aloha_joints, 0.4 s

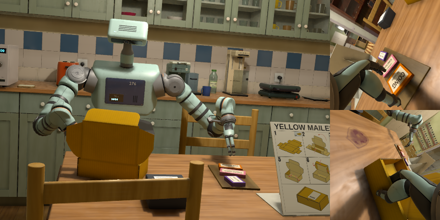R joints 50 29 -14 88 103 -108 -30, 564 -132 36, 19 2 -98, -9 100 0, 2, tips 19 33 103, 19 50 106, 4 46 103. L joints 11 47 24 121 77 -105 29, 459 451 81, 3 22 -97, -99 15 0, 71, tips 12 3 105, 18 -81 105, 3 -81 105. Torso joints 157. Base. Camera 2028 -8 460, -98 11 -14, 10 99 8
[0.186, 0.822, 0.426, 2.113, 1.337, -1.837, 0.506, 0.89, 0.012, 0.003, 0.105, 0.018, -0.081, 0.105, 0.003, -0.081, 0.105, 0.875, 0.506, -0.239, 1.535, 1.793, -1.889, -0.531, 0.02, 0.019, 0.033, 0.103, 0.019, 0.050, 0.106, 0.004, 0.046, 0.103, 0.157, 0.000, 0.000, 0.000]

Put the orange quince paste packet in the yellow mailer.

[0.211, 0.780, 0.379, 2.048, 1.257, -1.769, 0.432, 0.88, 0.012, 0.003, 0.105, 0.018, -0.081, 0.105, 0.003, -0.082, 0.105, 0.876, 0.506, -0.240, 1.533, 1.794, -1.891, -0.532, 0.00, 0.016, 0.059, 0.089, 0.016, 0.029, 0.096, 0.004, 0.040, 0.100, 0.157, 0.000, 0.000, 0.000]
